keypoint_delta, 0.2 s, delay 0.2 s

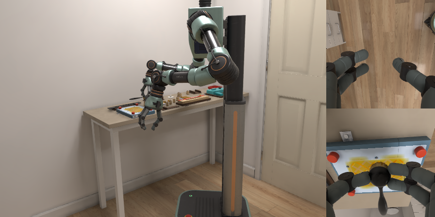R -141 442 1993, -23 96 -16, 58 0 -82, 20, tips 0 -21 129, 12 17 130, -12 16 130. L -83 426 1291, -27 96 -10, 83 29 48, 35, tips 0 27 146, 12 -26 147, -12 -25 146. Base. Camera 539, -1 26 97, 100 3 0

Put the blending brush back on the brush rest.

R571517486509501486493501510t500515493i500485492m500487493 L500500500503502502496499498t500500500i500500500m500500500 B500500500
